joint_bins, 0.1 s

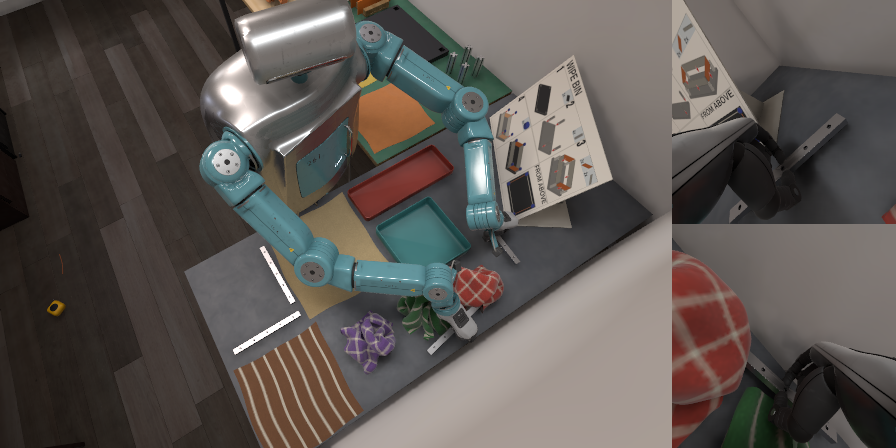R joints 64 3 -45 55 12 -70 44, 683 -91 775, -4 0 -100, 99 -13 -4, 3, tips 18 34 106, 18 60 108, 6 45 63. L joints 84 17 -93 64 46 -94 121, 622 211 775, 0 0 -100, -36 -93 0, 5, tips 17 -31 107, 18 -57 107, 6 -45 63. Torso joints 234. Base. Camera 605 -402 1781, -32 30 -90, 74 67 -5

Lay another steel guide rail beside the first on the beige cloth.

127 131 129 133 129 125 128 1 128 128 128 128 128 128 128 128 128 129 130 129 133 129 125 128 0 128 128 128 128 128 128 128 128 128 128 128 128 128
